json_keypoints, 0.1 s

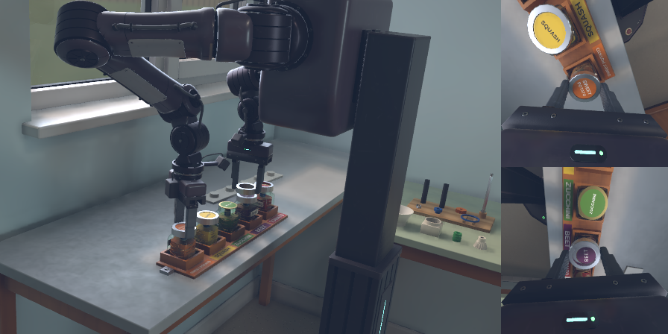R 265 -128 941, 0 0 -100, 98 19 0, 55. L 269 141 911, 0 0 -100, -84 54 0, 55. Base. Camera -394 1101 1421, 45 -84 -29, -87 -49 9
{"right": {"points": [264.6, -127.7, 1060.8, 228.1, -135.4, 940.8, 301.4, -121.1, 940.8]}, "left": {"points": [268.7, 141.0, 1030.9, 237.5, 160.9, 910.8, 300.3, 120.6, 911.0]}, "base": [0.0, 0.0, 0.000]}

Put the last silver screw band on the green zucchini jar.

{"right": {"points": [267.8, -72.3, 1057.3, 240.1, -87.7, 937.1, 296.4, -55.8, 937.4]}, "left": {"points": [268.3, 142.0, 1030.5, 250.3, 166.1, 910.4, 286.3, 117.1, 910.5]}, "base": [-0.1, 0.1, 0.000]}
